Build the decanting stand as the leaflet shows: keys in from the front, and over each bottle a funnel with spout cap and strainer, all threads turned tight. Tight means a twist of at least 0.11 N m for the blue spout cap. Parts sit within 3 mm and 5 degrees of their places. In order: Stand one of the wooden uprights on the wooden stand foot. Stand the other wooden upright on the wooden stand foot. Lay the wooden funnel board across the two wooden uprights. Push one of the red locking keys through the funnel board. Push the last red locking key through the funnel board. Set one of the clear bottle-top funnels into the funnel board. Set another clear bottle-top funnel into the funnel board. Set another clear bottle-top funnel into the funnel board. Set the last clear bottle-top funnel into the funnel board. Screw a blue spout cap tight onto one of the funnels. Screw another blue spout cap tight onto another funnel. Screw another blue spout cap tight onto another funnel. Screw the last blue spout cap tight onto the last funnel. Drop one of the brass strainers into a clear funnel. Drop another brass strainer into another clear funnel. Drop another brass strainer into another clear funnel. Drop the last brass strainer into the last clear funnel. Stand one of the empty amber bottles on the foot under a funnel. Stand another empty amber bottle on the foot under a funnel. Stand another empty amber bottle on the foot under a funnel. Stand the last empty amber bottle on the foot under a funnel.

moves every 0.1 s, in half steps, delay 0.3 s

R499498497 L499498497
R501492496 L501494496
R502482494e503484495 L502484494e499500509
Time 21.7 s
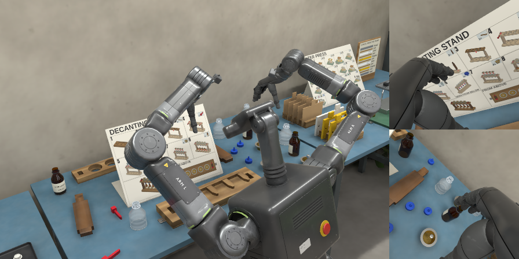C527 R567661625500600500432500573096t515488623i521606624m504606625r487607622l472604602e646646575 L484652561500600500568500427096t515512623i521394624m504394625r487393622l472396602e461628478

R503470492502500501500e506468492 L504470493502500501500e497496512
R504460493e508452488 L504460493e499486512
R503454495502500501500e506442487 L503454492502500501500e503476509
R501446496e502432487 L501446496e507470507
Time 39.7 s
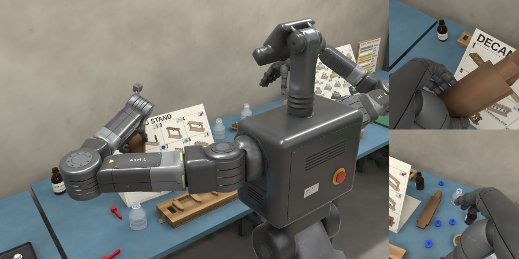C527 R570639611464590476444500583096t515488623i521606624m504606625r487607622l472604602e658635566 L446658546530579553595473486050t514486624i520421625m504421625r487420621l473425609e430623443

L605500529526516491500e504524541
L607502528526516491500
L605502529526518491500
L605502529527518492500
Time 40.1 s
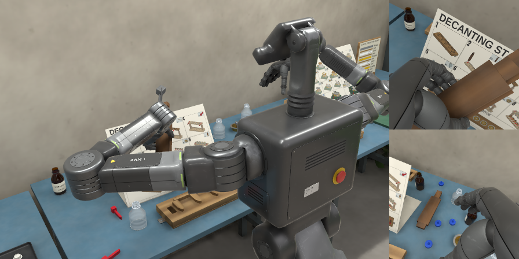C527 R570639611464590476444500583096t515488623i521606624m504606625r487607622l472604602e658635566 L468657553541567562591472469050t514486624i520421625m504421625r487420621l473425609e430627449

L605502529527518492500e522548560
L607502530527518492500e529550565
L604502531526516491500
L607504530526516491500e549584559
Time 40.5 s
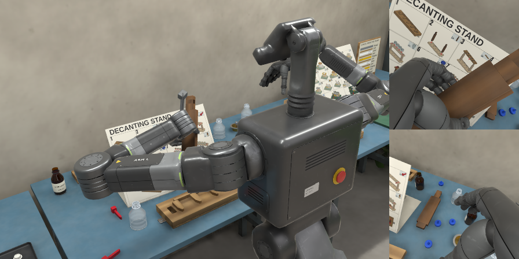C527 R570639611464590476444500583096t515488623i521606624m504606625r487607622l472604602e658635566 L491658559553552567585474454050t514486624i520421625m504421625r487420621l473425609e432636460

L604502528526516491500e562602548
L603500530527516492500e571602542
L601508529527518492500e578600530
L601518529530518491500e584598518
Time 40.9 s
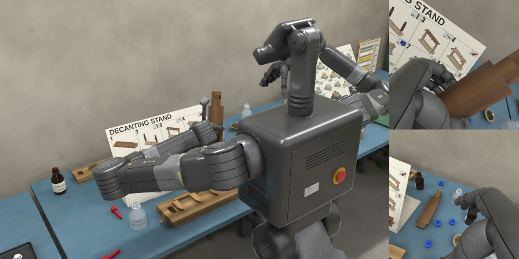C527 R570639611464590476444500583096t515488623i521606624m504606625r487607622l472604602e658635566 L514658566564536568577479439050t514486624i520421625m504421625r487420621l473425609e440649473

L582544525528518490500e585604484
L553574518528518490500e581608446
L523600508527516492500e581606417
L503606499522514493500t502466491e579590413
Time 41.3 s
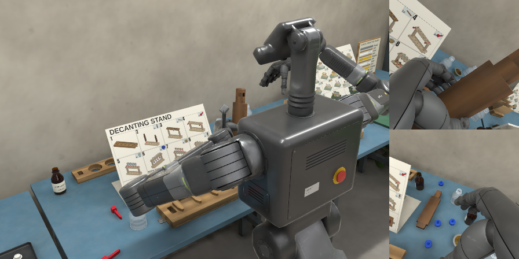C527 R570639611464590476444500583096t515488623i521606624m504606625r487607622l472604602e658635566 L535659573574519565567487427050t514486624i520421625m504421625r487420621l473425609e456669480

L498596496515510496500e570564431
L498574496
L499546497
L498520499
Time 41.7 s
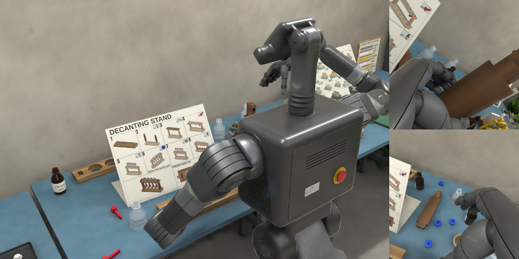C527 R570639611464590476444500583096t515488623i521606624m504606625r487607622l472604602e658635566 L543676576582503557557498418050t514486624i520421625m504421625r487420621l473425609e472690467

L496504499
hold
hold
hold
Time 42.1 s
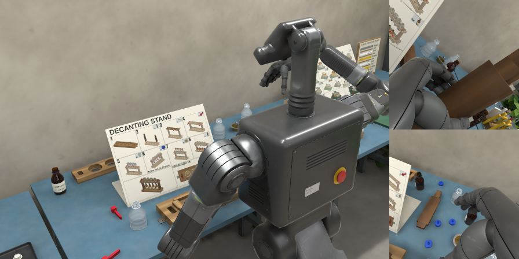C527 R570639611464590476444500583096t515488623i521606624m504606625r487607622l472604602e658635566 L543687575583500556556500417050t514486624i520421625m504421625r487420621l473425609e480695460

hold
L498498499
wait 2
L498500499
L498506499501502498500
L498510499
L498512499
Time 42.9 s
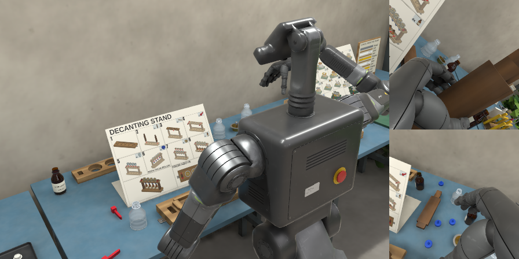C527 R570639611464590476444500583096t515488623i521606624m504606625r487607622l472604602e658635566 L543687575583500556556500417050t514486624i520421625m504421625r487420621l473425609e480695460

L497510501
L498510499
L498510499
L498510499
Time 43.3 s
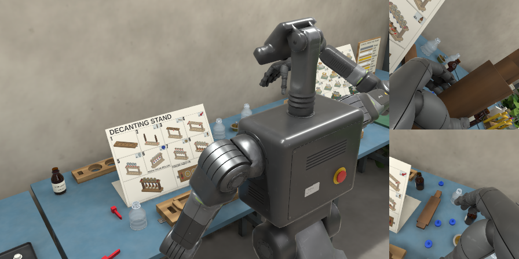C527 R570639611464590476444500583096t515488623i521606624m504606625r487607622l472604602e658635566 L543689575583500555555500417050t514486624i520421625m504421625r487420621l473425609e482696459

L498510499
L498510499
L498510499
L500510500
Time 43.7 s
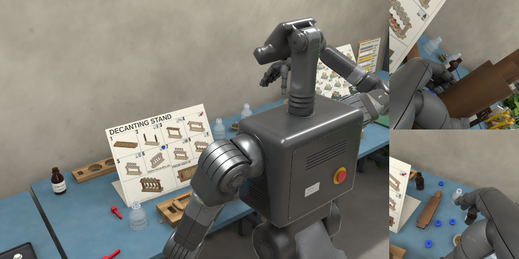C527 R570639611464590476444500583096t515488623i521606624m504606625r487607622l472604602e658635566 L543692575583500555555500417050t514486624i520421625m504421625r487420621l473425609e484697458

L500510500
L498510499
L497510498
L498510499t503466491
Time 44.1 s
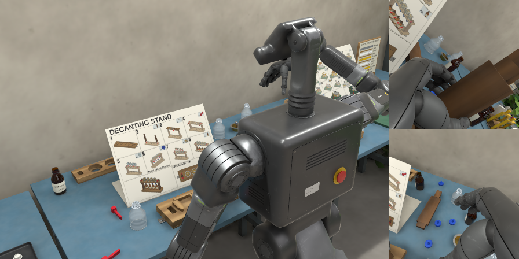C527 R570639611464590476444500583096t515488623i521606624m504606625r487607622l472604602e658635566 L543694575583500555555500417050t514486624i520421625m504421625r487420621l473425609e486698457

L498510499
L498510499
L498508499
hold
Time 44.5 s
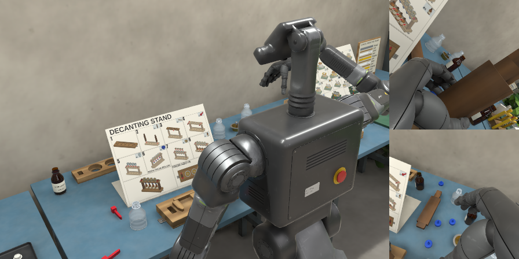C527 R570639611464590476444500583096t515488623i521606624m504606625r487607622l472604602e658635566 L543697575583500555555500417050t514486624i520421625m504421625r487420621l473425609e488699456

hold
hold
L497498501500500500500
hold
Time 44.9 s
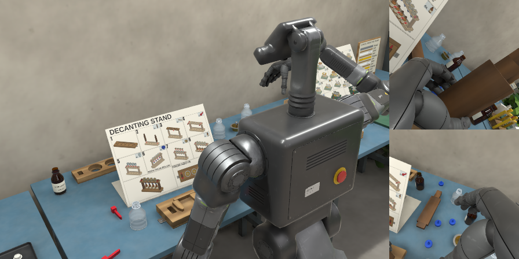C527 R570639611464590477444500583096t515488623i521606624m504606625r487607622l472604602e658635566 L543698575583499555555501417050t516486624i521421625m504421625r487421621l473425609e490699456

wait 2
Lt501469493i500517498m501510498
L498500499t500486498i500508499m500504499r500502500
Lt500501500i500499500m499500500r500499500
Lt500501500m500499500l500499500
Lt500501500i500498500m500498500r500498500l500498500
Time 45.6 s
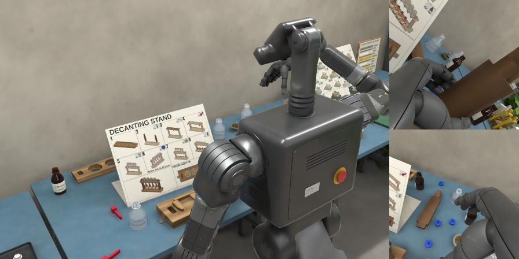C527 R570639611464590476444500583096t515488623i521606624m504606625r487607622l472604602e658635566 L543697576583499555555501417050t516486624i521421626m504421625r487421621l473425609e490699456

Lt500501500i500498500m500497500r500497500l500497500
Lt500503500i500496500m500496500r500496500l500495500
Lt500509500i500491500m500491500r500491500l500486500
Lt499510500i500491500m500492500r500491500l500486499
Lt499506500i500495500r500494500
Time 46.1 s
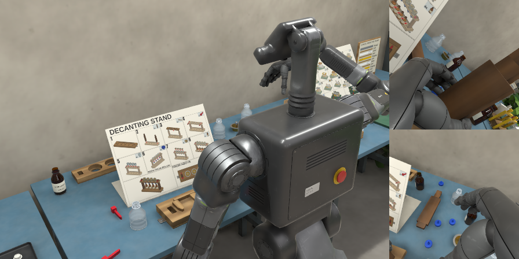C527 R570639611464590476444500583096t515488623i521606624m504606625r487607622l472604602e658635566 L543698576583499555555501417056t516489625i521419625m504418625r487419622l473423609e490699456

Lt499501500l500497499
L486496488
L468494476
L444484465497500505500t500499500
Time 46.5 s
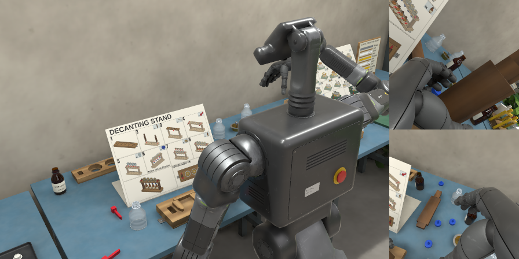C527 R570639611464590476444500583096t515488623i521606624m504606625r487607622l472604602e658635566 L543698576583499555555501417074t515498625i521409626m503410625r487409622l472409609e490699456

L428468460493500510500
L418450460489500517500
L417442462484500523500
L416438461482500527500e347366509
